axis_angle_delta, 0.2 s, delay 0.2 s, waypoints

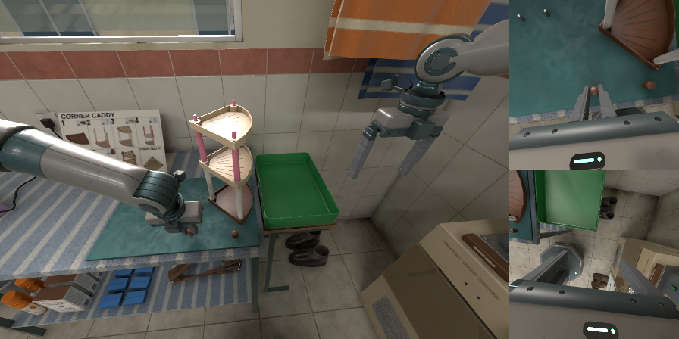R 476 -370 267, 0 0 -100, 0 -100 0, 128. L 482 169 51, 25 0 -97, -1 -100 0, 20. Base. Camera 140 -8 583, 76 -7 -64, -9 -100 0

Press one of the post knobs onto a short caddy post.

right position: 0.0 0.0 0.0; rotation: -0.22 -0.98 -0.01 0.1
left position: 0.9 -3.0 10.6; rotation: 0.16 0.99 0.03 0.5; gripper: 0.0
base: 0.0 0.0 0.0
